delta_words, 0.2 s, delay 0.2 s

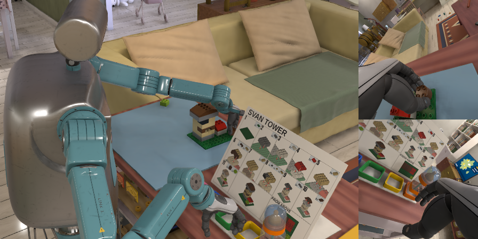R 117 904 970, 0 100 0, 97 0 26, 57, tips 15 10 124, 21 83 125, 4 83 125. L 217 1001 1654, 2 100 1, -41 2 -91, 25, tips 16 -27 124, 21 -67 125, 5 -66 125. Base. Camera 1852, 0 50 87, 100 -1 0

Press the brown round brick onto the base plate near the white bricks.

R right 0 open 1t500499500i500500500m500500500 L right 1 down 4 away 3 cw 1 tipright 1 close 15t502484496i499513496m500504499
